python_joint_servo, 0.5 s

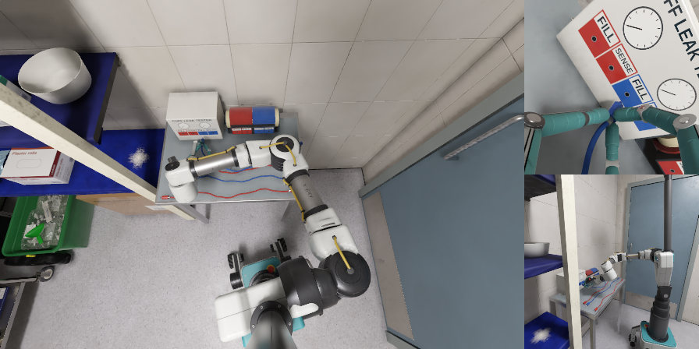R joints 90 2 -91 92 -156 103 -21, 683 105 66, 83 -24 -50, 1 -90 43, 7, tips 0 -10 198, 8 5 198, -9 6 199. Torso joints 246. Base. Camera 150 -18 943, 34 -10 -93, -28 -96 0
arm.servo_j([1.573, 0.027, -1.588, 1.599, -2.729, 1.804, -0.367])
arm.gripper.move(0.007)
arm.move_thumb(0.000, -0.010, 0.198)
arm.move_index(0.008, 0.005, 0.198)
arm.move_middle(-0.009, 0.006, 0.199)
torso.move(0.246)
base.move(0.000, 0.000, 0.000)

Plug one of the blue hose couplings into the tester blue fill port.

arm.servo_j([1.653, 0.024, -1.658, 1.508, -2.631, 1.700, -0.339])
arm.gripper.move(0.000)
arm.move_thumb(0.000, -0.005, 0.197)
arm.move_index(0.001, 0.001, 0.196)
arm.move_middle(-0.002, 0.001, 0.196)
